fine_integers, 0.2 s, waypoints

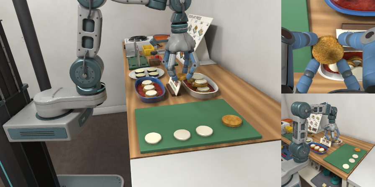R 573 51 114, 1 0 -100, 57 82 1, 54, tips 0 -37 157, 36 0 157, 0 36 157, -36 0 157. Base. Camera 496 -712 390, -10 90 -42, 99 7 -8
57300,5128,11403,9260,29895,34,5420,0,-3691,15690,3618,0,15738,0,3629,15747,-3593,0,15739,0,0,0

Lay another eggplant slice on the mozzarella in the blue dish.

53070,8662,11394,9276,29980,31,5036,0,-3554,15738,3377,0,15736,0,3372,15737,-3360,0,15738,3,0,2
